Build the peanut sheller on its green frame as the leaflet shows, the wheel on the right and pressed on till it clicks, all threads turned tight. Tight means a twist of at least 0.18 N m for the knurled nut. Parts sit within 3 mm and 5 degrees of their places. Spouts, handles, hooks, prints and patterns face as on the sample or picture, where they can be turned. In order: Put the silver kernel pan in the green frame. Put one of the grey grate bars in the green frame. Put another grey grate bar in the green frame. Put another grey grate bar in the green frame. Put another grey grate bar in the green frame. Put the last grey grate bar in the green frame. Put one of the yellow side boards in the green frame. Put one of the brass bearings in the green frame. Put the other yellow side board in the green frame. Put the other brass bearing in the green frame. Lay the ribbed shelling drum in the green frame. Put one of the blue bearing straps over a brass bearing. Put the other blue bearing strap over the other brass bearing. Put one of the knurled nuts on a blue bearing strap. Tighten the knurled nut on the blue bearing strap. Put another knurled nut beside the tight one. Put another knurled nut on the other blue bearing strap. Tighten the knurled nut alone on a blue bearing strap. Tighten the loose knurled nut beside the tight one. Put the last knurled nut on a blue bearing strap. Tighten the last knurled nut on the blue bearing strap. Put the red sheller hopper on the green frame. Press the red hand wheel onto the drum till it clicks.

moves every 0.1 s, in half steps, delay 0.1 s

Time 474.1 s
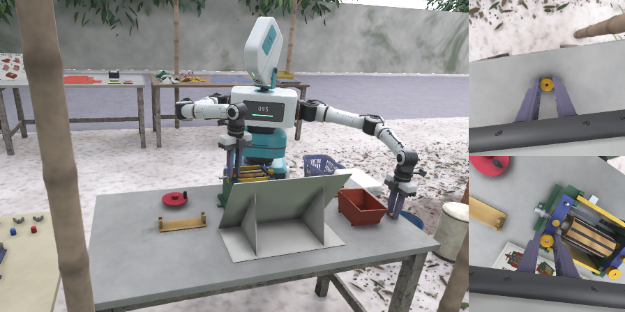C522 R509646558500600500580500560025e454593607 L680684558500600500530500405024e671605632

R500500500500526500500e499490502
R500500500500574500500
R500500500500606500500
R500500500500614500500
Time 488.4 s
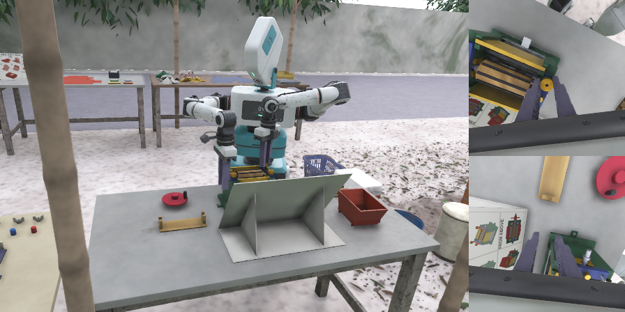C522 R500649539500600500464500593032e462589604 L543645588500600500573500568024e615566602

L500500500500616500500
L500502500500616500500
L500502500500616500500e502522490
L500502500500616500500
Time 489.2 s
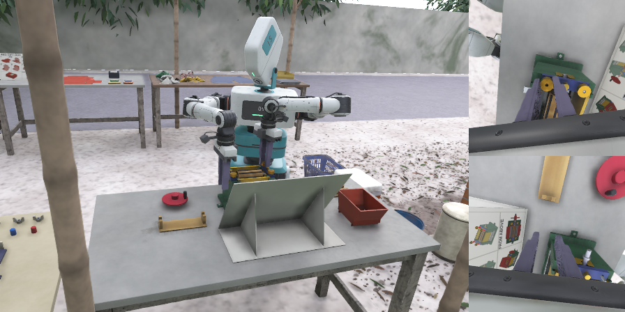C522 R500649539500600500464500593032e462589604 L543645588500600500552500415024e617577598

L500502500501616498500e498514495
L500502500500616500500
L500502500500616500500
L500502500500616500500
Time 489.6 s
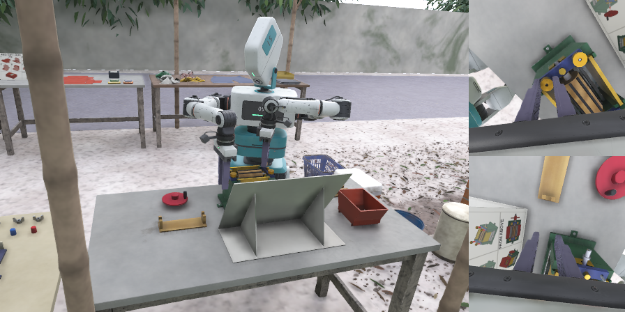C522 R500649539500600500464500593032e462589604 L543645588500600500466500406024e618582597

L500502500500614500500e497512497
L500502500500614500500
L500502500500616500500
L500502500500616500500
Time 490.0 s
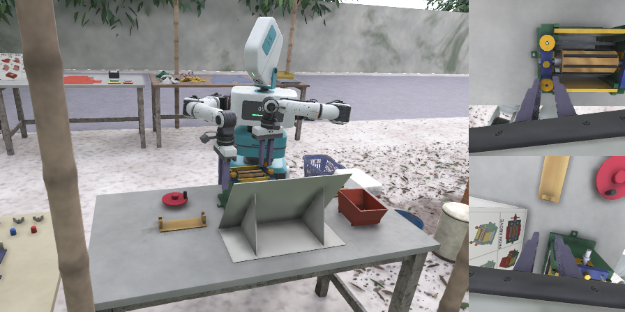C522 R500649539500600500464500593032e462589604 L543645588500600500406500466024e617585596

L500502500500616500500e499512497
L500502500500616500500
L500502500500616500500
L500502500500616500500e496508499
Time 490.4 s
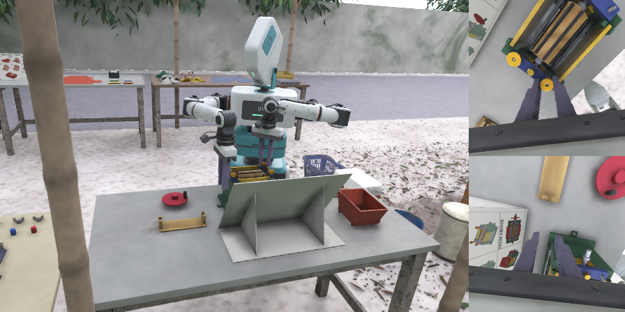C522 R500649539500600500464500593032e462589604 L543645588500600500415500552024e617589595

L500502500500608500500
L500502500500566500500
L500502500500522500500
hold
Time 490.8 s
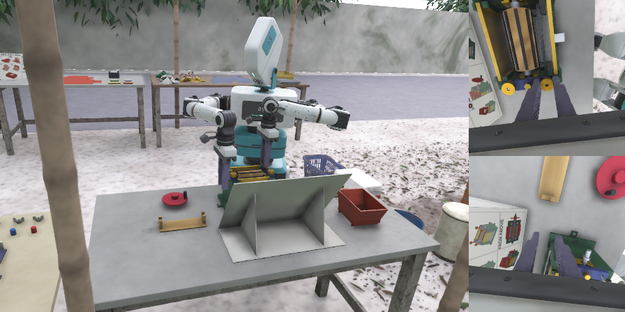C522 R500649539500600500464500593032e462590604 L543645588500600500471500596024e616591595

hold
L500502500500500500510
L500502500500500500508
hold
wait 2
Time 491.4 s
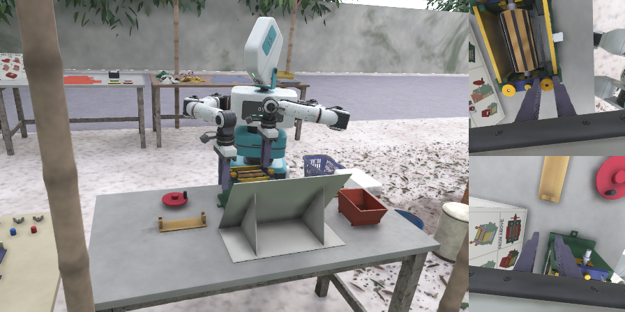C522 R500649539500600500464500593032e462589604 L543645588500600500472500596031e616591594

hold
L500494500500488500500
L500486500500466500500
L500484500500438500500
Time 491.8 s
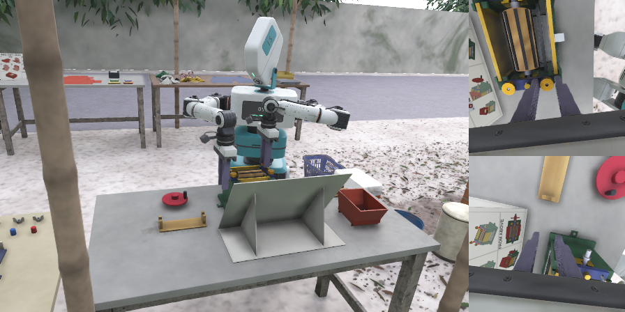C522 R500649539500600500464500593032e462590604 L543645588500600500465500594032e616591594

L500492500500408500500e501484503
L500498500500390500500e505480504
L500500500500384500500
L500500500500384500500
